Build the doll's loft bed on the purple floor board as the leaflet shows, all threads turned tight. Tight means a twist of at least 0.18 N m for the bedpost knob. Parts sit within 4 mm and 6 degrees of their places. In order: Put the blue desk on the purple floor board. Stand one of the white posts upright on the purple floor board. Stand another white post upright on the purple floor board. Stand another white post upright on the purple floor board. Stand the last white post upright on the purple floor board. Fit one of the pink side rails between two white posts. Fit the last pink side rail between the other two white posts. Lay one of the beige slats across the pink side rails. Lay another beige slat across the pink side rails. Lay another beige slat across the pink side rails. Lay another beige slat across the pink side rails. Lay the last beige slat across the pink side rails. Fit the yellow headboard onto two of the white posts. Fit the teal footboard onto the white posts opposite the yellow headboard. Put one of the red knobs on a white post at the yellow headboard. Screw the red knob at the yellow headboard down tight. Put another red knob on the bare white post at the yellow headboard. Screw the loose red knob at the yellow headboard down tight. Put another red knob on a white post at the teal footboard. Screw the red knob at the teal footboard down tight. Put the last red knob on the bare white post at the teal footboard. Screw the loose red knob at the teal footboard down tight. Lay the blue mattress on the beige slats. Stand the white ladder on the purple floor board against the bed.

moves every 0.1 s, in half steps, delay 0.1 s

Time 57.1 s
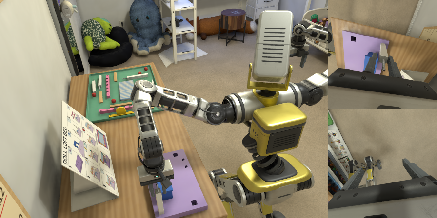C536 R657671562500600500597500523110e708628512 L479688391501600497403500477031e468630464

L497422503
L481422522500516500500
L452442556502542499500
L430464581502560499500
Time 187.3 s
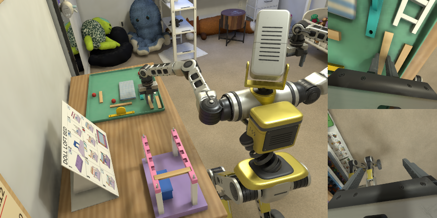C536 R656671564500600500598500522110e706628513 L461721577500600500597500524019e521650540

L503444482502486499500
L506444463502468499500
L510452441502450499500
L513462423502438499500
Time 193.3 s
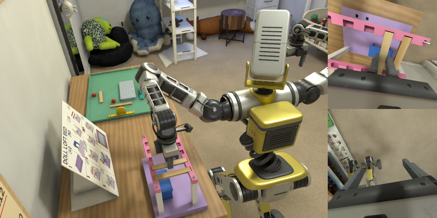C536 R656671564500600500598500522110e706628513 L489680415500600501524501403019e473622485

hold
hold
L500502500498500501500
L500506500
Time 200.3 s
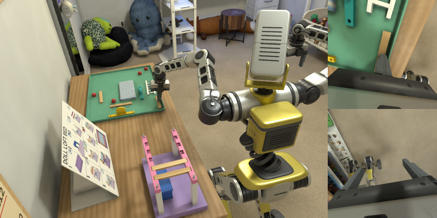C536 R656671564500600500598500522110e706628513 L475719576487599498598513517000e537637538

L494506500
L489502497
L484502496
L485504498
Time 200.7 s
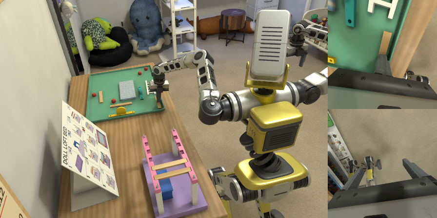C536 R656671564500600500598500522110e706628513 L473719576488599498598513517000e536638539

L491504498
L496502499
L498496499
L499488498
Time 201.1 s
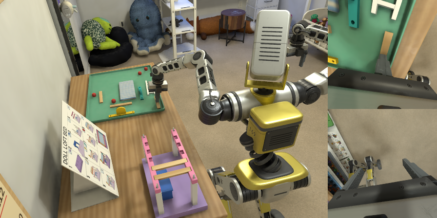C536 R656671564500600500598500522110e706628513 L472719576488599498598513517000e534638539

L500488500
L501494502
hold
hold
L493492527502500487532
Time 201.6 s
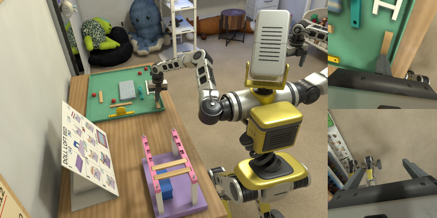C536 R656671564500600500598500522110e706628513 L472717576487599498598513517000e534637539

L487484550505500476500
L487490535503500480500
hold
hold
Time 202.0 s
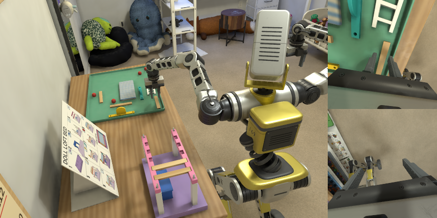C536 R656671564500600500598500522110e706628513 L470715582499600500598501517032e524639538

hold
hold
L501506502
L502516501502500499500
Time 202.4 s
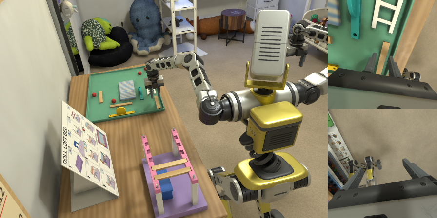C536 R656671564500600500598500522110e706628513 L470715582500600500598500517032e523639538

L502522501e506516505
L500524500e506520505
L500518500e504518505
L500512500e501508502
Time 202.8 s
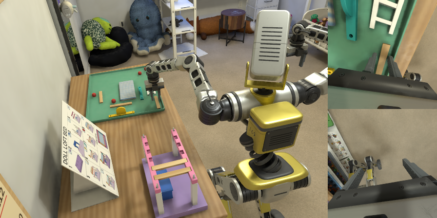C536 R656671564500600500598500522110e706628513 L470720583500600501598500517032e524642539

L500506500
hold
hold
hold
L500500500500500500468
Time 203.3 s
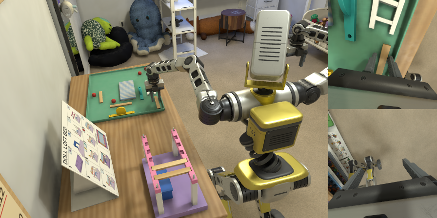C536 R656671564500600500598500522110e706628513 L470721583500600501598500517032e524644540

hold
hold
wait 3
L500478500
L501456496
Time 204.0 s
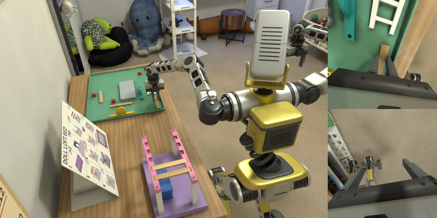C536 R656671564500600500598500522110e706628513 L470721583500600501598500517019e524644540

L503442476500494500500
L503440453500486500500
L505444424502476501500
L505452398502470501500
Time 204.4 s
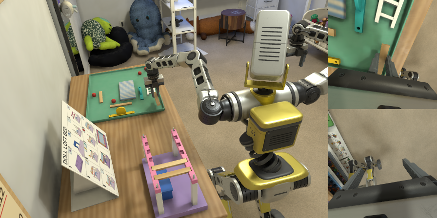C536 R656671564500600500598500522110e706628513 L470710577500600501597500522019e528635538

L506454386502468499500
L508456385501466498500
L506456386502466499500
L506456386502466499500e525452465
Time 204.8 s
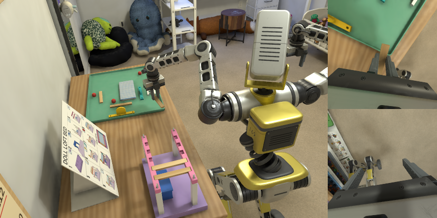C536 R656671564500600500598500522110e706628513 L472699554499600504589499545019e538622531

L506456386501466498500
L506456386503466497500e511454461
L508456385504466499500e506444448
L505456384502466499500e501448448
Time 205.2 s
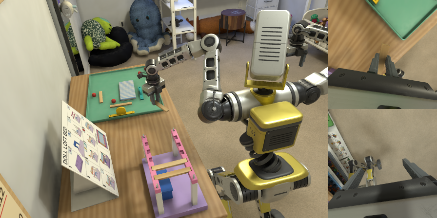C536 R656671564500600500598500522110e706628513 L473691532499600506577497564019e543612523

L499456384501466498500e493460456
L494456387501466496500
L488456387501466498500e473476472
L483454386503466497500e465476473
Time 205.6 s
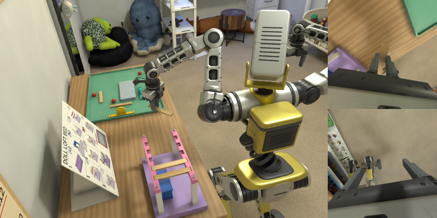C536 R656671564500600500598500522110e706628513 L474681507498600510558494581019e542602513

L491456384503466497500e466474464
L501460383501466498500e473474458
L513472381501468496500e467480466
L519488380503468495500e451488477
